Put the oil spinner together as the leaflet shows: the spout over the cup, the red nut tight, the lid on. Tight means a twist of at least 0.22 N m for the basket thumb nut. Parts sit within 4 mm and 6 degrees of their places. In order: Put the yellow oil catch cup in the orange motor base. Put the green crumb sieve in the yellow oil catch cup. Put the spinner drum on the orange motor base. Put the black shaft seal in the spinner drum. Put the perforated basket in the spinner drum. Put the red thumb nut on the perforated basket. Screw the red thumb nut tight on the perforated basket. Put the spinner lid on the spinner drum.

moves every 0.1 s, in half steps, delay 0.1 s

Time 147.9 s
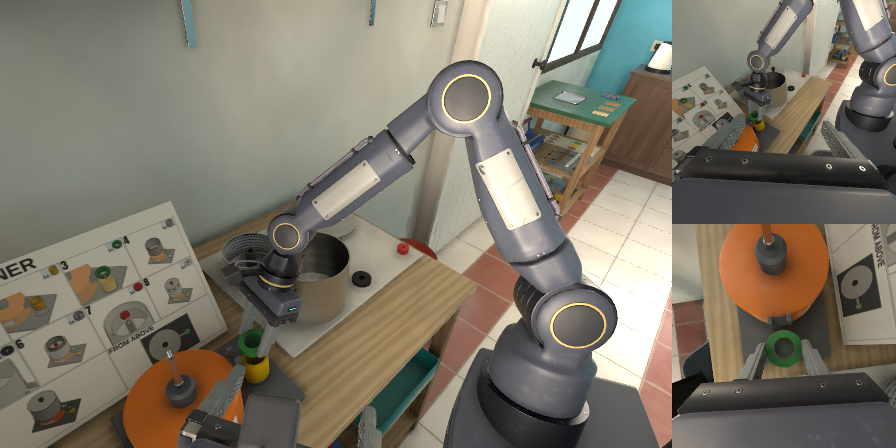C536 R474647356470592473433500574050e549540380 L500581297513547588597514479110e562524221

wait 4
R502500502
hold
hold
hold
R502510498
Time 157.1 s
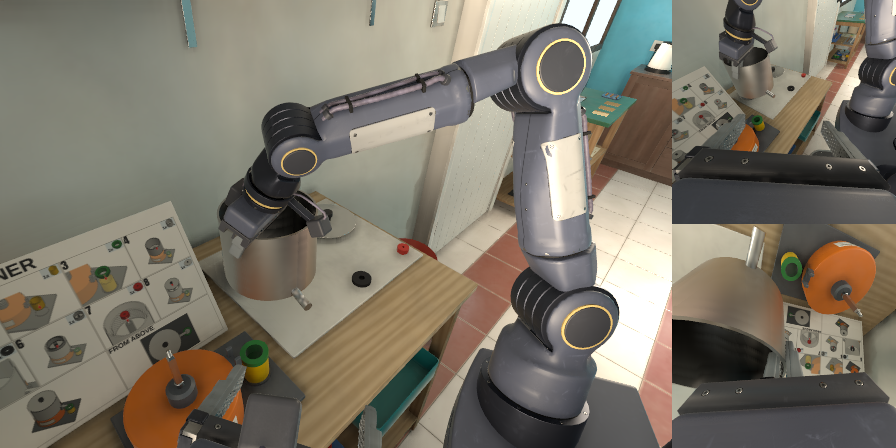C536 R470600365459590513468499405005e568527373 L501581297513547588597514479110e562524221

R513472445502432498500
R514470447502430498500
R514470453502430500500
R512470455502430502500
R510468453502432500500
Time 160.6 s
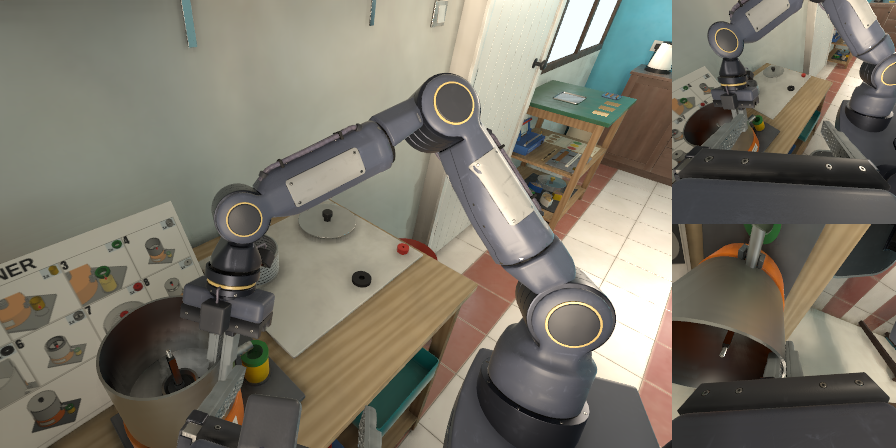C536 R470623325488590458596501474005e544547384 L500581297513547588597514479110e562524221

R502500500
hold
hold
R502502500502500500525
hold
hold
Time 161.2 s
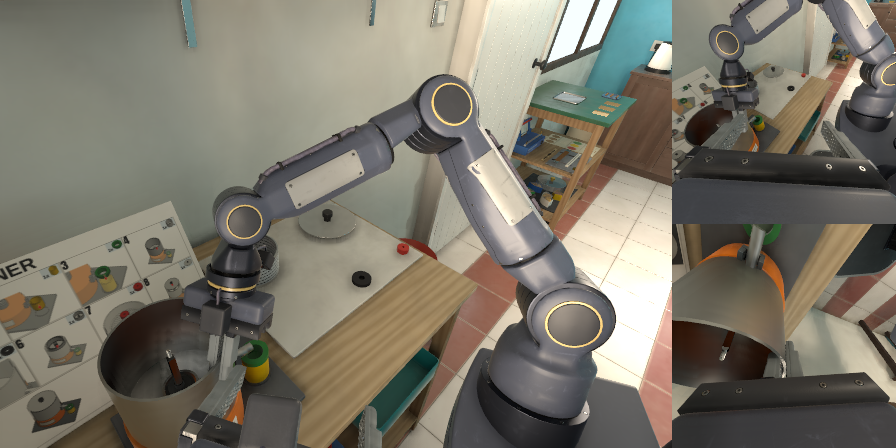C536 R470624325488590457596500473005e543547384 L501581297513547588597514479110e562524221

hold
R502498500500500500500
hold
hold
hold
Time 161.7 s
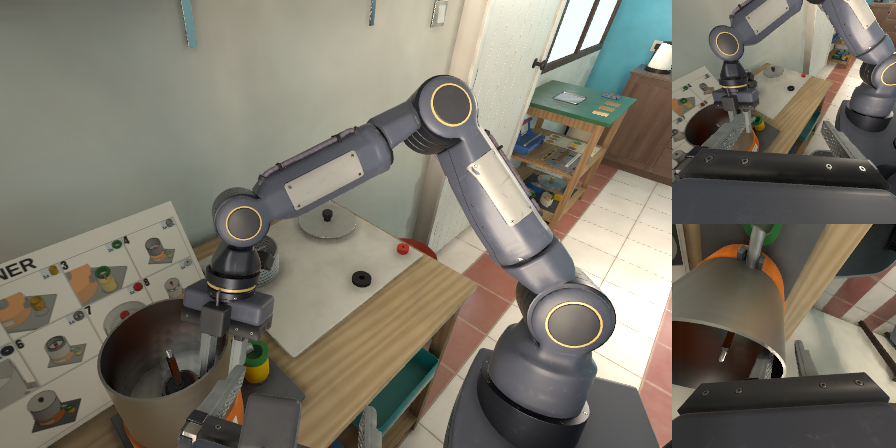C536 R470624325488590458596500473030e543547384 L500581297513547588597514479110e562524221

R502480500e503500504
R504458500
R509432509
R516422520502502500500
R530436548504504498500
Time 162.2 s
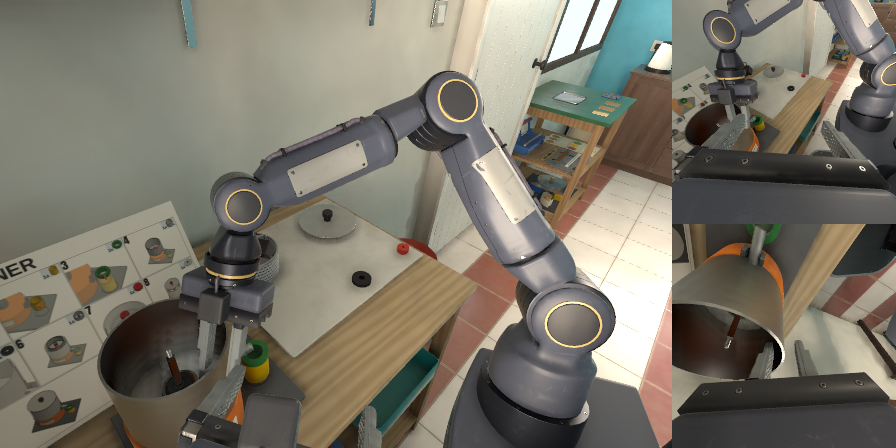C536 R470616326488590458596500473030e546545385 L500581297513547588597514479110e562524221

R547464574506506497500
R556494589506508497500
R557512592508508497540
R556526589510508497540
R558534590511510495540
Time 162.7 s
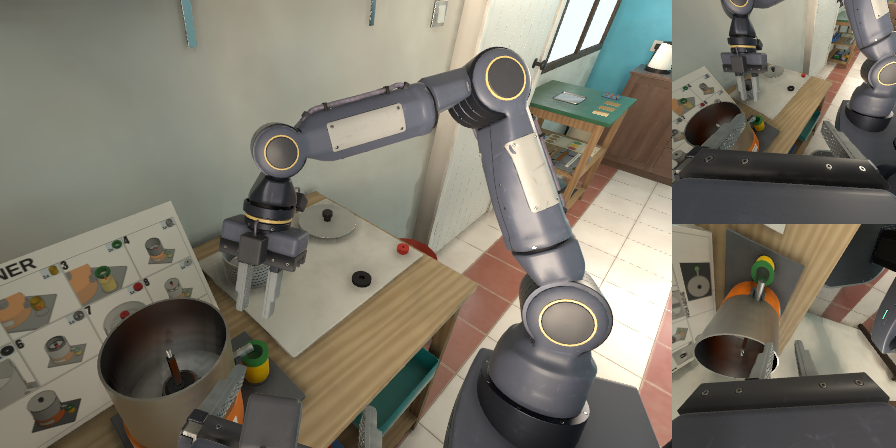C536 R481609345487592464595501468030e562538389 L501581297513547588597514479110e561524221

R556536589513512494540
R555538591515514494533
R556538587515514494500
R558540590515516492500
R556538589515516492500
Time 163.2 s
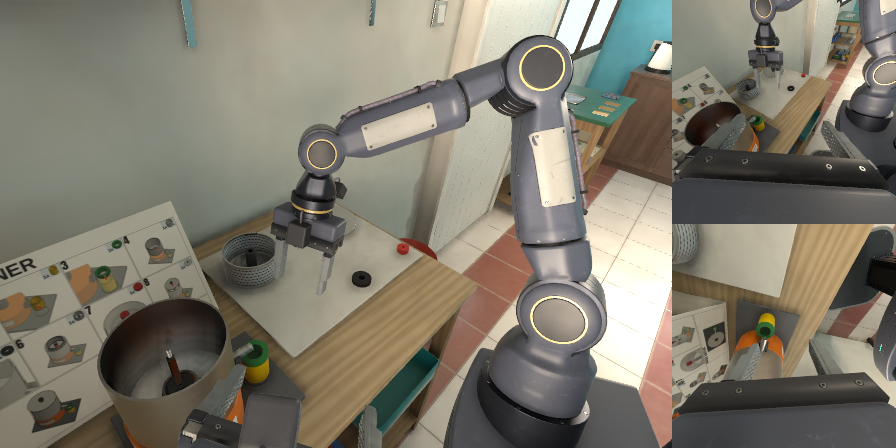C536 R496619369488596476590501457072e576534391 L501581297513547588597514479110e561524221

R556538589515516492500
R556538587515516492500
R556536587513514492500
R556536587511512491500
R556538587511512491500
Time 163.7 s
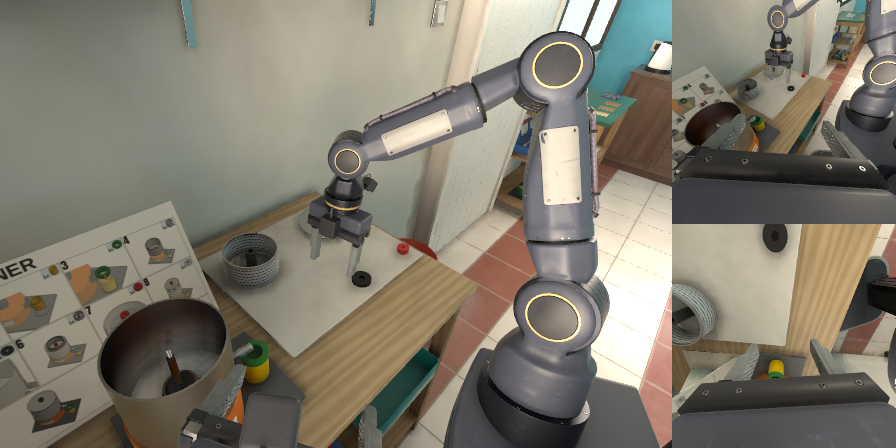C536 R510629393493599490583500445074e582532391 L501581297513547588597514479110e561524221

R556538585509510493500
R556538583509508495500
R553542579506508497500
R546544568504506497500
R534546552504504497500e496522530
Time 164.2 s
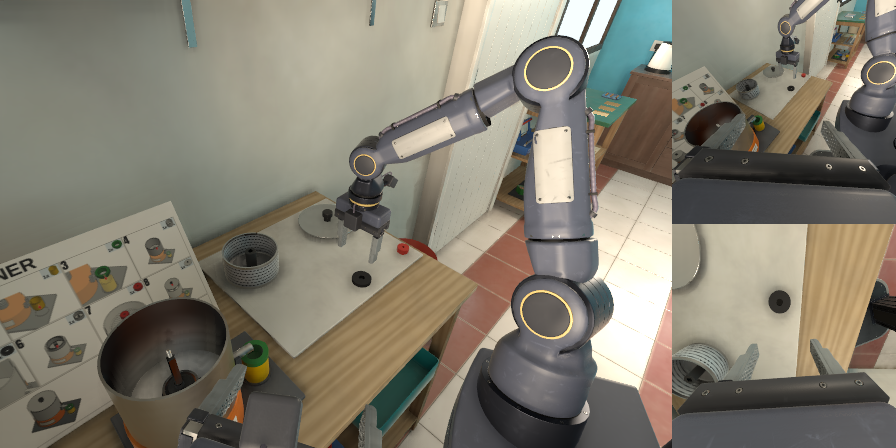C536 R524640415498600498578500438074e584534394 L501581297513547588597514479110e561524221

R520542533
R512534516502502498500
R507522505
R502508500
hold
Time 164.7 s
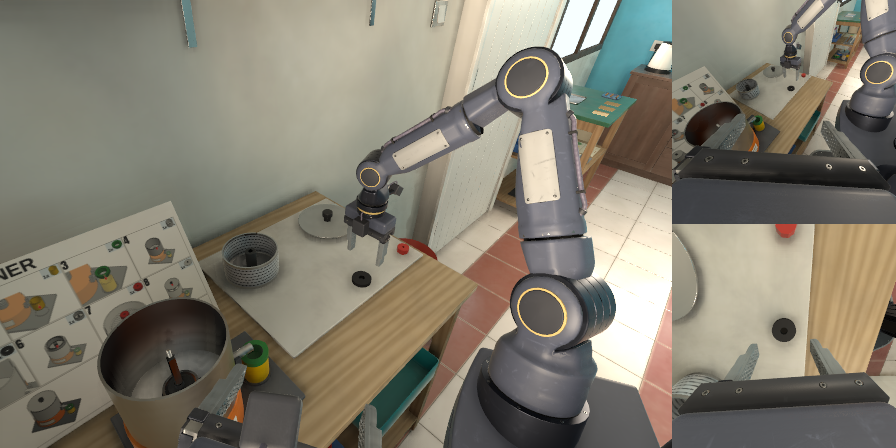C536 R530650424500600500577500436074e583539400 L501581297513547588597514479110e561524221

hold
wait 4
R500498496
hold
R502498498
hold
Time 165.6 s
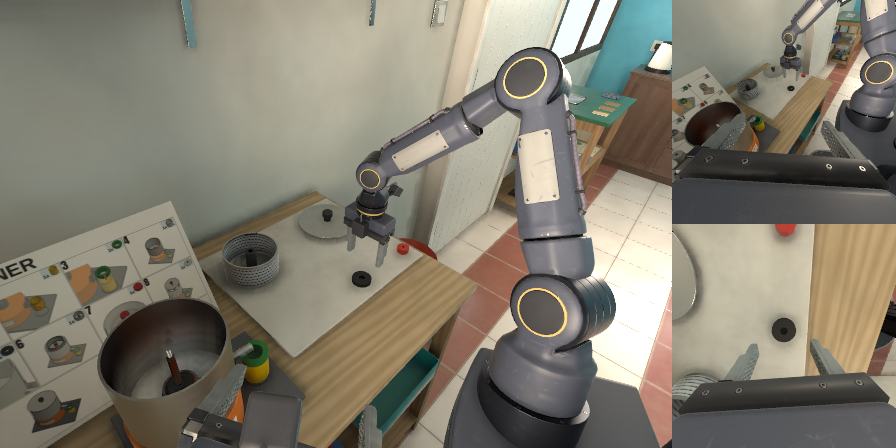C536 R529650423500600500577500436074e583539400 L501581297513547588597514479110e561524221

R502502500
R500520498
R500540498
R502556498
R502562500
R500552500
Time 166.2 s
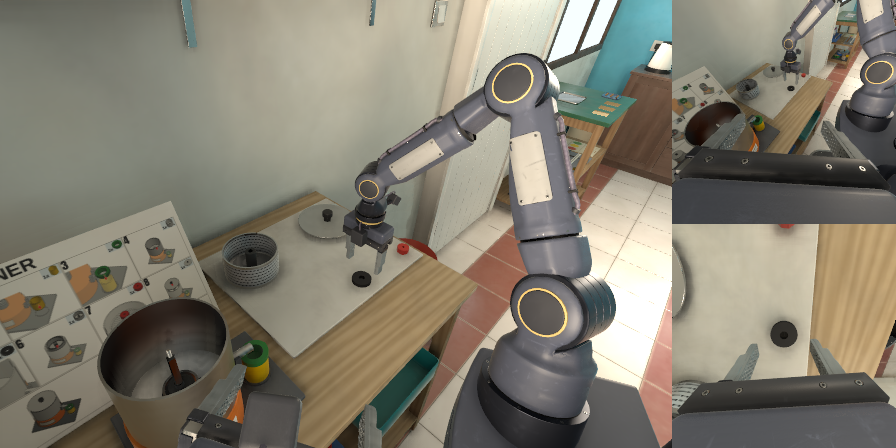C536 R529658423500600499576499436074e579542403 L500581297513547588597514479110e561524221

R500540498502500502485
R502528498
R502518498
R502510500
hold
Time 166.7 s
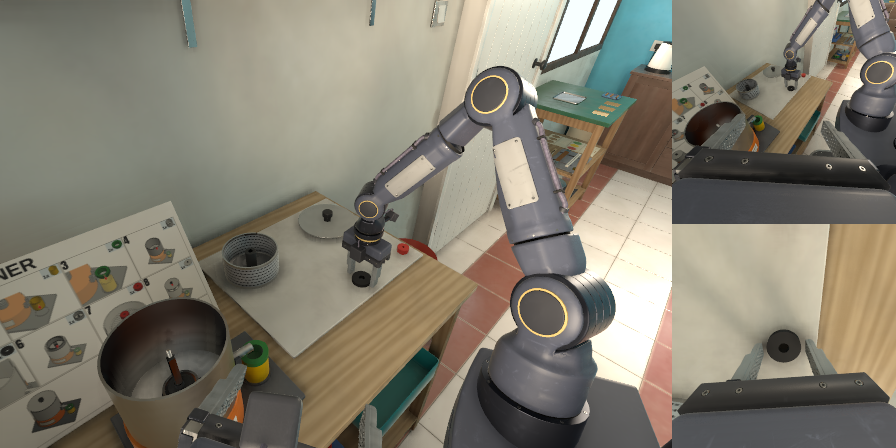C536 R529669423499600500577500436059e575548407 L501581297513547588597514479110e561524221

hold
R500496498500500500483
hold
hold
hold
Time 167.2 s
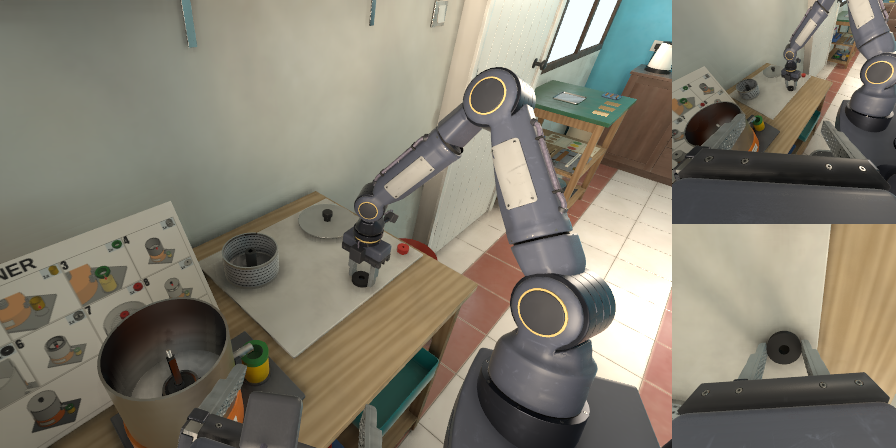C536 R529669423500600500577500436048e575548408 L501581297513547588597514479110e561524221

R502500500500500500493
R502500500500500500504
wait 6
R500480498
R502460498
R502448498
R502448498
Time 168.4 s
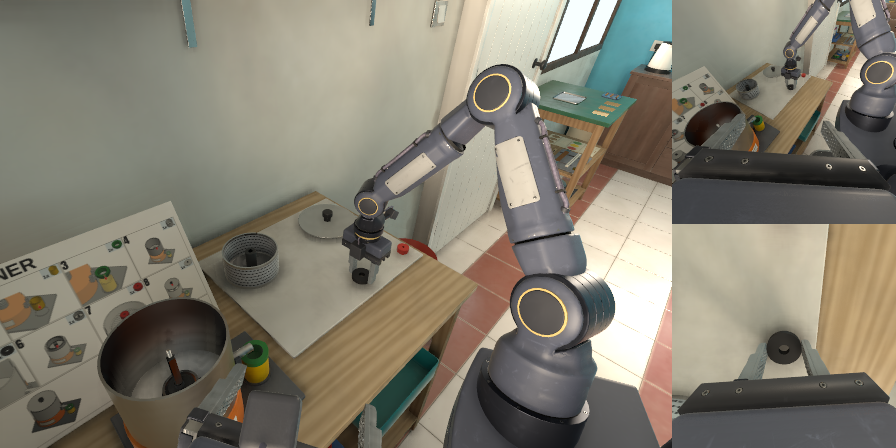C536 R529665424500600500577500436048e576546406 L501581297513547588597514479110e561524221

R500460498
R500474498
R500488498
hold
hold
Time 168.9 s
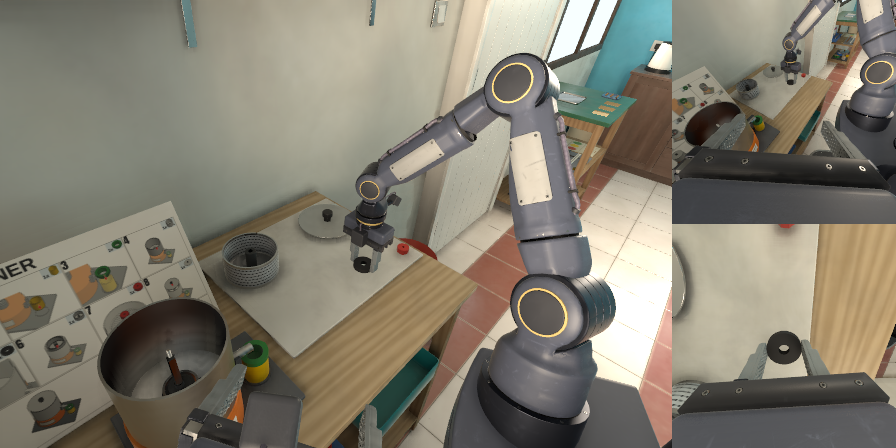C536 R529657423500600500577500436048e580541403 L501581297513547588597514479110e561524221

R497480496
R490460487
R474442467
R458436449
R445438435
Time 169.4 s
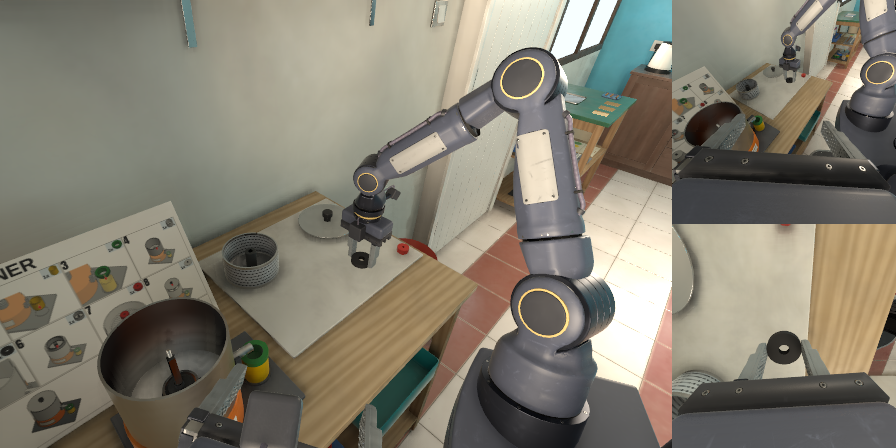C536 R526650420499600500576500436048e581538399 L501581297513547588597514479110e561524221

R437444426
R435450422
R435450422
R435450422
R435450424
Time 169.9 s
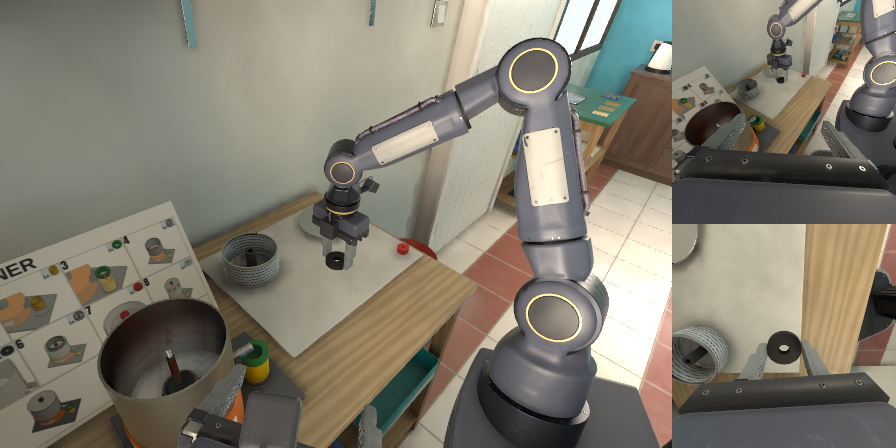C536 R510635401500600500577500436048e576535393 L500581297513547588597514479110e561524221

R433450423
R435450424
R437452424
R437450424
R435450426
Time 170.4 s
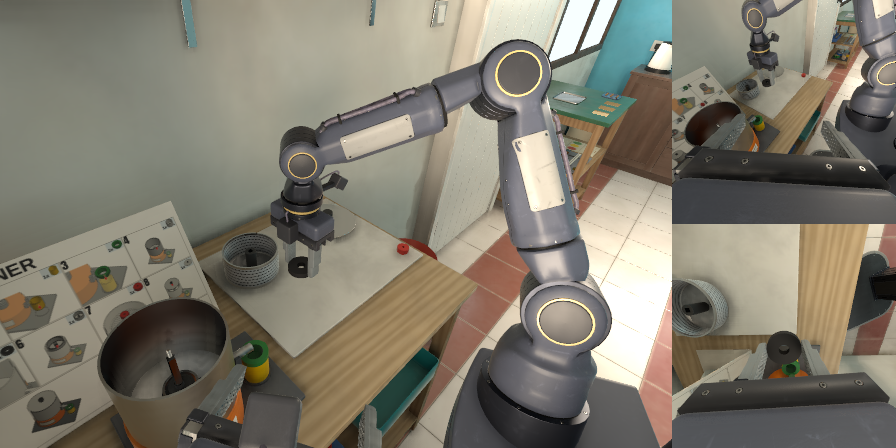C536 R492622381500600500577500436048e566535388 L501581297512547588597514479110e561524221

R435452426e442518479
R437454424
R437454424
R433456421
R431460419
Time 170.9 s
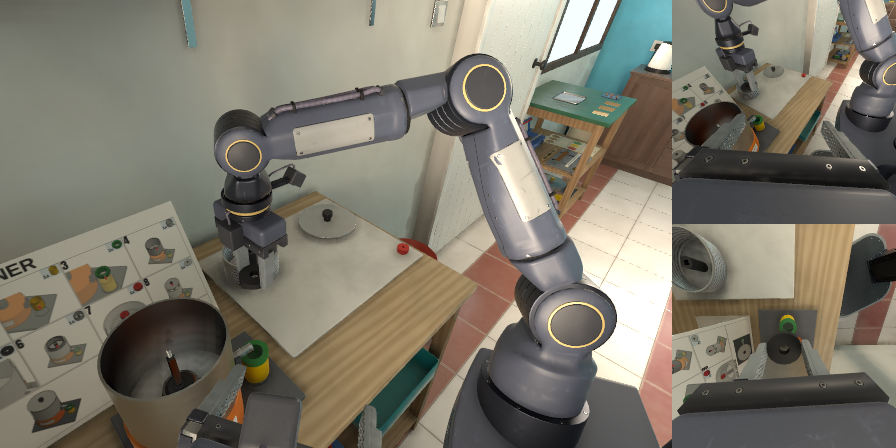C536 R475609361500600500577500436048e550539381 L500581297512547588597514479110e562524221

R431472421
R431482419
R435506424
R445530437
R465546459
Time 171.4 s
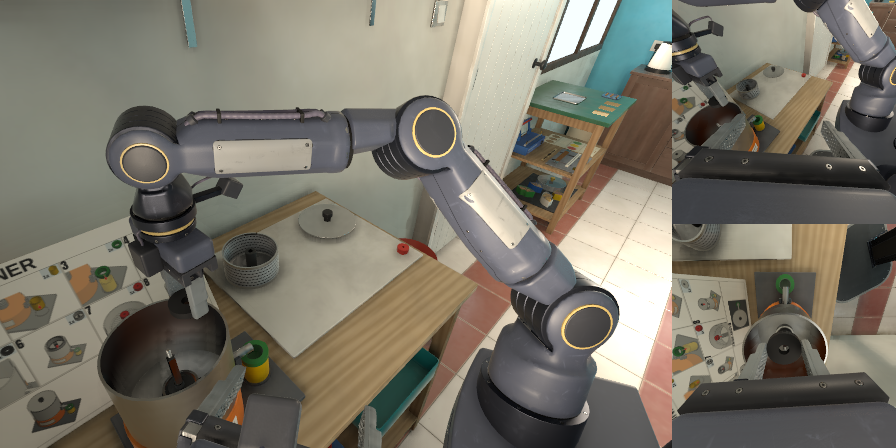C536 R456604339500600500577500436048e531550363 L500581297512547588597514479110e562524221

R483550478
R495540493
R500526500
R502512502
hold
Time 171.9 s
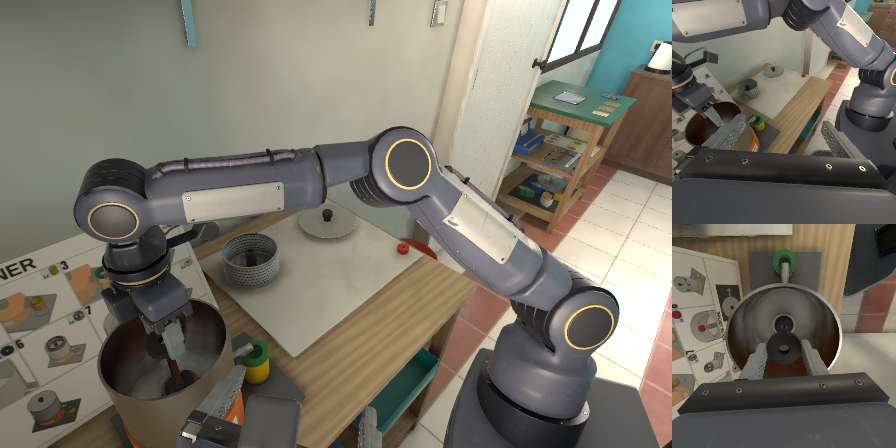C536 R450615333500600500577500436048e525556358 L500581297513547588597514479110e562524221

hold
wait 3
R504498502
hold
R504498502
hold
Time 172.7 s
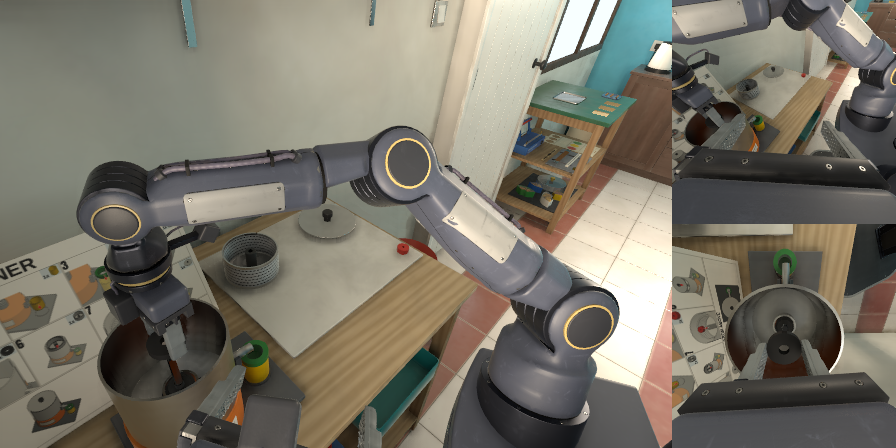C536 R451615333500600500577500436048e525556359 L500581297513547588597514479110e562524221

hold
R504518500
R504538500
R502556500
R502564500
R502568500
